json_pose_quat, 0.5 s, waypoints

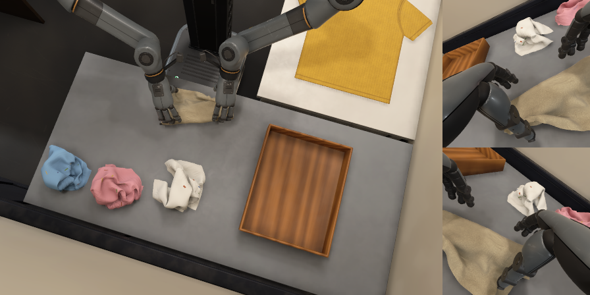R 475 81 71, -10 19 -98, 94 33 -4, 92, tips 17 -8 123, 28 100 125, 6 101 125, -17 101 121. L 426 217 69, 5 -21 -98, -94 -35 3, 92, tips 17 8 123, 29 -101 125, 6 -101 125, -17 -101 121. Base. Camera 787 349 1165, -19 -6 -98, -30 95 0
{"right": {"position": [0.475, 0.081, 0.071], "rotation": [0.098, -0.577, -0.809, -0.048], "gripper": 0.092, "thumb": [0.017, -0.008, 0.123], "index": [0.028, 0.100, 0.125], "middle": [0.006, 0.101, 0.125], "ring": [-0.017, 0.101, 0.121]}, "left": {"position": [0.426, 0.217, 0.069], "rotation": [0.072, 0.818, -0.565, 0.080], "gripper": 0.092, "thumb": [0.017, 0.008, 0.123], "index": [0.029, -0.101, 0.125], "middle": [0.006, -0.101, 0.125], "ring": [-0.017, -0.101, 0.121]}, "base": [0.000, 0.000, 0.000]}

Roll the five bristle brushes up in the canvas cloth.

{"right": {"position": [0.486, 0.082, 0.049], "rotation": [0.090, -0.560, -0.821, -0.067], "thumb": [0.017, -0.007, 0.124], "index": [0.029, 0.100, 0.125], "middle": [0.006, 0.100, 0.125]}, "left": {"position": [0.432, 0.218, 0.047], "rotation": [0.056, 0.823, -0.556, 0.099], "thumb": [0.017, 0.007, 0.124], "ring": [-0.018, -0.101, 0.121]}}
